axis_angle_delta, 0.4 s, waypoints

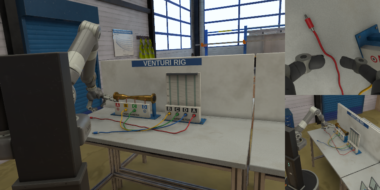R 730 -50 89, 41 -10 -90, 49 -81 32, 26, tips 0 -26 158, 30 125 157, 0 24 160, -30 125 157. Base. Camera -824 -316 479, 98 -4 -20, -5 -100 -6

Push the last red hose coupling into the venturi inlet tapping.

position: 0.8 3.8 -1.6; rotation: 0.52 0.10 0.85 21.3; gripper: 2.7; thumb: 0.0 0.0 0.0; index: 0.0 0.0 0.0; middle: 0.0 0.1 0.0; ring: 0.0 -0.1 0.1
base: 0.0 0.0 0.0
